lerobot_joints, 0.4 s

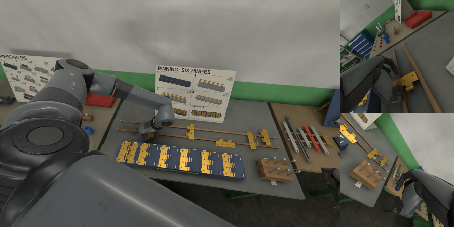R joints 88 126 -117 128 -130 30 -151, 401 -428 178, 6 -33 -94, 98 17 0, 6, tips 17 30 108, 25 62 109, 6 44 75, -13 41 66. L joints 58 62 -93 100 -115 92 -2, 375 296 19, 6 4 -100, 47 -88 -1, 16, tips 17 -23 108, 26 -69 109, 6 -44 75, -13 -40 66. Torso joints 780. Base. Head 26 54. Camera 117 32 676, 53 26 -81, 44 -90 0
{"right_j1.pos": 88.1, "right_j2.pos": 125.6, "right_j3.pos": -117.3, "right_j4.pos": 128.3, "right_j5.pos": -130.5, "right_j6.pos": 30.2, "right_j7.pos": -151.3, "right_grip.pos": 7, "right_thumb_x.pos": 17.1, "right_thumb_y.pos": 30.1, "right_thumb_z.pos": 107.8, "right_index_x.pos": 25.3, "right_index_y.pos": 62.1, "right_index_z.pos": 109.3, "right_middle_x.pos": 5.6, "right_middle_y.pos": 43.7, "right_middle_z.pos": 75.0, "right_ring_x.pos": -13.1, "right_ring_y.pos": 40.6, "right_ring_z.pos": 66.4, "left_j1.pos": 57.9, "left_j2.pos": 62.2, "left_j3.pos": -93.3, "left_j4.pos": 100.4, "left_j5.pos": -114.7, "left_j6.pos": 91.8, "left_j7.pos": -2.3, "left_grip.pos": 17, "left_thumb_x.pos": 17.3, "left_thumb_y.pos": -23.4, "left_thumb_z.pos": 108.0, "left_index_x.pos": 26.0, "left_index_y.pos": -69.2, "left_index_z.pos": 109.0, "left_middle_x.pos": 5.6, "left_middle_y.pos": -43.5, "left_middle_z.pos": 75.2, "left_ring_x.pos": -13.1, "left_ring_y.pos": -40.5, "left_ring_z.pos": 66.3, "t1.pos": 780.5, "forward.pos": 0.0, "left.pos": 0.0, "turn_left.pos": 0.0, "pan.pos": 25.8, "tilt.pos": 53.9}

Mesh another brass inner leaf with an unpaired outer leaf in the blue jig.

{"right_j1.pos": 88.1, "right_j2.pos": 125.5, "right_j3.pos": -117.3, "right_j4.pos": 128.3, "right_j5.pos": -130.5, "right_j6.pos": 30.2, "right_j7.pos": -151.3, "right_grip.pos": 6, "right_thumb_x.pos": 17.2, "right_thumb_y.pos": 30.1, "right_thumb_z.pos": 107.8, "right_index_x.pos": 25.9, "right_index_y.pos": 62.2, "right_index_z.pos": 109.6, "right_middle_x.pos": 5.6, "right_middle_y.pos": 43.7, "right_middle_z.pos": 75.1, "right_ring_x.pos": -13.3, "right_ring_y.pos": 40.6, "right_ring_z.pos": 66.5, "left_j1.pos": 57.1, "left_j2.pos": 61.1, "left_j3.pos": -93.7, "left_j4.pos": 98.8, "left_j5.pos": -115.8, "left_j6.pos": 90.6, "left_j7.pos": -2.3, "left_grip.pos": 17, "left_thumb_x.pos": 17.4, "left_thumb_y.pos": -23.3, "left_thumb_z.pos": 108.0, "left_index_x.pos": 26.1, "left_index_y.pos": -69.0, "left_index_z.pos": 108.9, "left_middle_x.pos": 5.6, "left_middle_y.pos": -43.5, "left_middle_z.pos": 74.9, "left_ring_x.pos": -13.2, "left_ring_y.pos": -40.5, "left_ring_z.pos": 66.1, "t1.pos": 780.5, "forward.pos": 0.0, "left.pos": 0.0, "turn_left.pos": 0.0, "pan.pos": 25.8, "tilt.pos": 53.8}
